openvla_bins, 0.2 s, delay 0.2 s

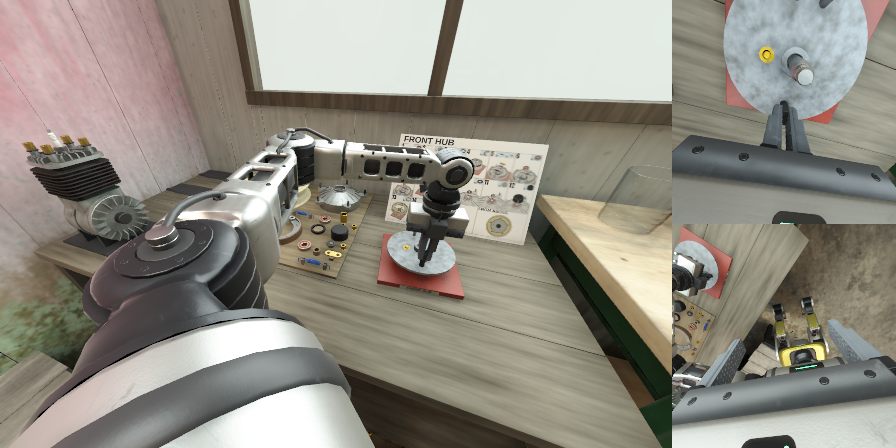R 246 -83 47, 0 82 57, 51 49 -71, 110. L 209 70 528, 0 82 57, 97 14 -21, 7. Base. Head 60 35. Camera 446, 0 -82 -57

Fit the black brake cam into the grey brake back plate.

128 128 128 128 128 128 255 128 132 131 128 128 128 0 128 128 128 128 128
